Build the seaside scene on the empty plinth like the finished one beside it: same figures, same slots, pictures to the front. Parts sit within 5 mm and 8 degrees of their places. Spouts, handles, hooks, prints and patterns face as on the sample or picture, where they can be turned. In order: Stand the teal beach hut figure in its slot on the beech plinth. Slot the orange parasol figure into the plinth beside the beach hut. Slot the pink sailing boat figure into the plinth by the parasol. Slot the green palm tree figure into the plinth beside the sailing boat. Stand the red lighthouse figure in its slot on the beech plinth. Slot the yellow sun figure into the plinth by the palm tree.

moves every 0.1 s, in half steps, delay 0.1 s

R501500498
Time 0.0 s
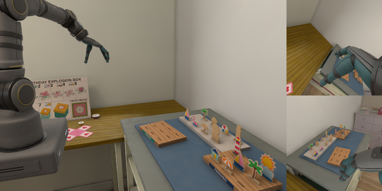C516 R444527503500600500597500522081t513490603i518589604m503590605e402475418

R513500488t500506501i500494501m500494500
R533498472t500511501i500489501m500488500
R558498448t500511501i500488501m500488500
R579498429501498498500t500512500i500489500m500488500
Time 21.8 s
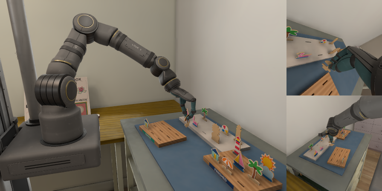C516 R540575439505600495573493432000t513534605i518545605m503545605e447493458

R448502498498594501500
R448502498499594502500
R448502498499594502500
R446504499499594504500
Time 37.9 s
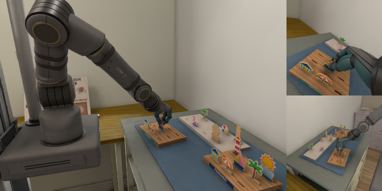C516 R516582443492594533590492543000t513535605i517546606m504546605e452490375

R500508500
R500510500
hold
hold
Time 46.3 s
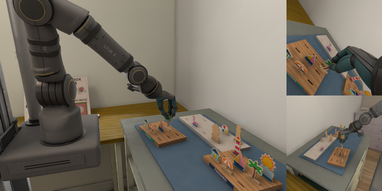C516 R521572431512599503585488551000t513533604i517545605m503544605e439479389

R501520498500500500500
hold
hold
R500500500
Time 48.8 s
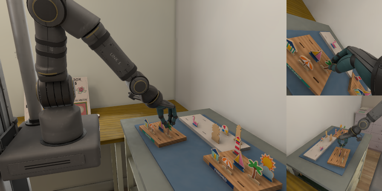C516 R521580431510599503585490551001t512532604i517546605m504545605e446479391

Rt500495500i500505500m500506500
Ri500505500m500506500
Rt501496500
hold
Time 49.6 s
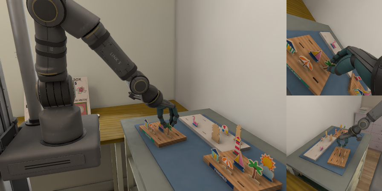C516 R521579431510599503585490551013t512526604i517552605m504552605e446479390

R531418493498504499500
R565434486496508499500
R596462481493510498500
R620486476493514498500
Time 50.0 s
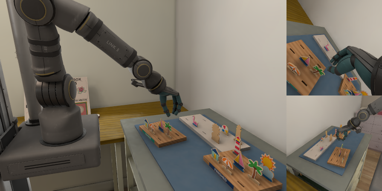C516 R526566430511599501586490549013t513526604i517552605m504552605e440478390

R630498475493514496500
R632500472491516496500e594526523
R630504473491516496500e595536518
R629508471489516497500e593544519
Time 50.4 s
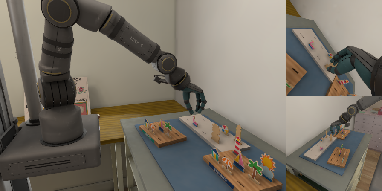C516 R550565425511599496590491542013t513526604i517552605m504552605e459483395

R627512472489514497500e592550521
R618516474491514498500
R604518478491512498500
R580524483493510498500
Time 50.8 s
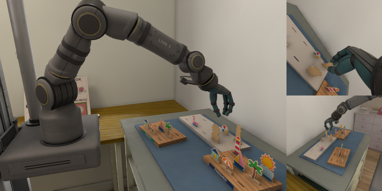C516 R569566421511599490593493535013t513526604i517552605m504552605e470489397

R559528487493508498500
R533524493
hold
hold
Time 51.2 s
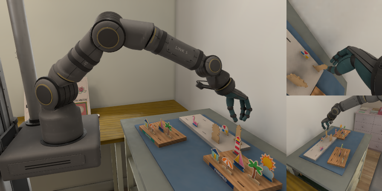C516 R580570419511598486595494531013t513526604i517552605m504552605e480497400

hold
R500518500
R500534500
R500548500
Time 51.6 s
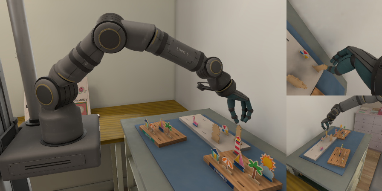C516 R581571419511598485595493530013t513526604i517552605m504552605e480497400

R500548500t500503500i501497500m500497500
R500540500t500505500i501495500m500495500
R500530500t500505500m500495500
R500518500t500505500i500495500m500495500
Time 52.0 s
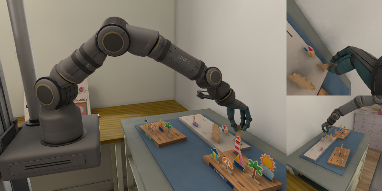C516 R581580419511598485595494530009t513528604i518550605m504550605e482500401

Rt500505500i500495500m500495500
Ri500495500m500495500
Rm500498500
Rt501504498i499497498m500499498
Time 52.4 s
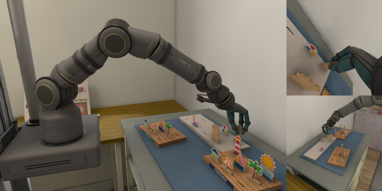C516 R581582419512598485595493530000t513532605i518545606m504545606e483501402

Rt501508497i499496498m500499498
R499494498i499497498
R500486500t501508497i500495498m500497499
R500474500t501508498m500496499
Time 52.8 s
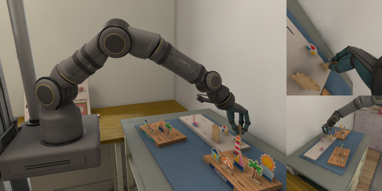C516 R581582419511598485595494530000t513533604i518544605m504545605e483501401

R500466500
R500458500
R499458498
R500468500
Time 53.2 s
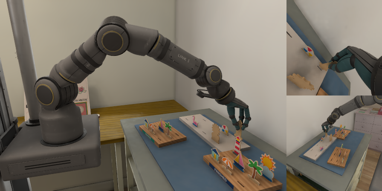C516 R581577419511598485595494530000t513533605i518544605m503545605e482499401

hold
hold
hold
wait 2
R499484502500516500500
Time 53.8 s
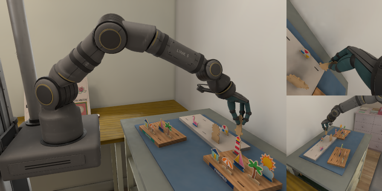C516 R581573419511598485595493530000t513533605i519544605m503545605e480498400

R493468506500534500500
R482454516500552500500
R469450522500564500500
R453452532500576500500
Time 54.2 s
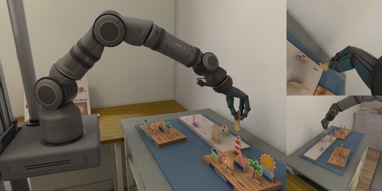C516 R579568420508598484599494510000t513533605i519544605m503545605e479494407

R443456539499584498500e467476580
R432466547498590499500
R428476548498592499500
R425484551498594501500
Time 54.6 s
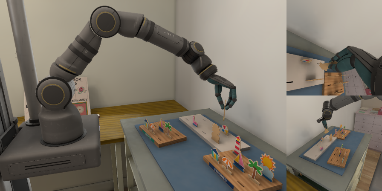C516 R569561427500598482592493462000t513533605i519544605m503545605e473489422

R423490551498594501500
R421494552499594502500
R421498550499594502500
R421502552501594502500
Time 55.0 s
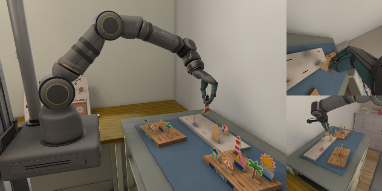C516 R555559436491598484558493419000t513533605i519544605m503545605e473492432

R423504549501592502500
R421506550501592502500
R421510550501592504500
R421514550501594504500
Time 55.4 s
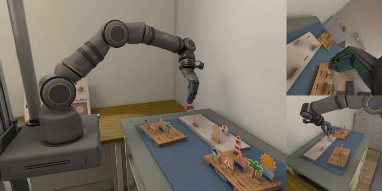C516 R542559445484598492507493400000t513533605i519544605m503545605e476498439

R423518549501594504500
R424526547501594504500
R427534544501592504500
R436542537501586504500
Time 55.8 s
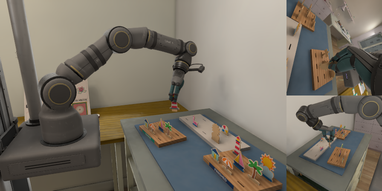C516 R528563454482598502453493412000t513533605i519544605m503545605e478503442

R448548530501580504500e508498483
R464552519502568501500
R478550510502558501500
R489548505502538501500
